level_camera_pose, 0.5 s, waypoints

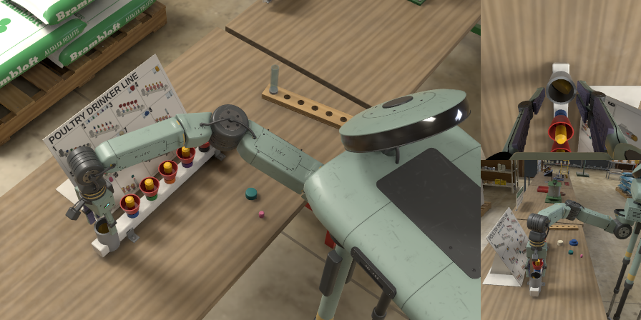R -358 1406 873, 0 100 0, -77 0 63, 56. Base. Camera 1528, 0 79 61, 100 0 0
R411852468500600500423500563056 B500500500

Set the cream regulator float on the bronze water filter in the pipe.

R410851468500600499423501564056
